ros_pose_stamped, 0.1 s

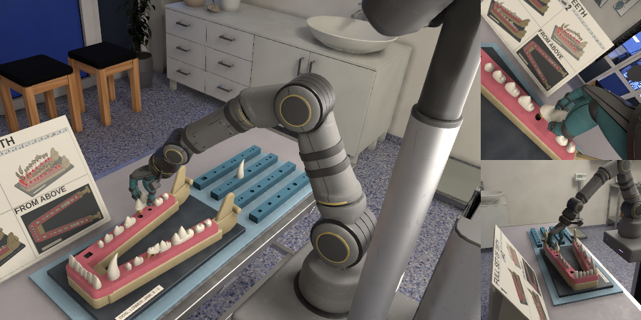R 537 94 928, 0 0 -100, 99 12 0, 17, tips 12 24 104, 20 53 105, 6 54 105. Base. Camera -155 629 1608, 51 -67 -54, -77 -63 7
pose: {position: {x: 0.5375, y: 0.0939, z: 0.9276}, orientation: {x: 0.662, y: 0.750, z: 0.000, w: 0.002}}
gripper: {position: 0.0173}
thumb: {thumb_x: 0.0124, thumb_y: 0.0237, thumb_z: 0.1043}
index: {index_x: 0.0197, index_y: 0.0535, index_z: 0.1053}
middle: {middle_x: 0.0056, middle_y: 0.0538, middle_z: 0.1051}
base: {forward: 0.0000, left: 0.0000, turn_left: 0.000}

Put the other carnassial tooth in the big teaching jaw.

pose: {position: {x: 0.5375, y: 0.0936, z: 0.9262}, orientation: {x: 0.662, y: 0.750, z: 0.001, w: 0.002}}
gripper: {position: 0.0023}
thumb: {thumb_x: 0.0128, thumb_y: 0.0332, thumb_z: 0.1018}
index: {index_x: 0.0189, index_y: 0.0480, index_z: 0.1037}
middle: {middle_x: 0.0054, middle_y: 0.0493, middle_z: 0.1035}
